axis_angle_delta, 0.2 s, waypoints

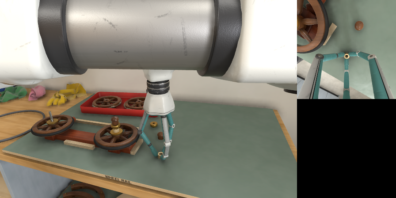R 400 -332 29, 0 0 -100, 13 -99 0, 15, tips 0 -14 199, 13 7 199, -12 7 199. Base. Camera -73 -492 415, 86 34 -38, 35 -94 -6

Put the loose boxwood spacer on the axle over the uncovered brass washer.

position: 0.0 0.0 0.1; gripper: 0.0; thumb: 0.0 0.8 -0.3; index: -1.2 -0.7 -0.5; middle: 1.1 -0.7 -0.5
base: 0.0 0.0 0.0
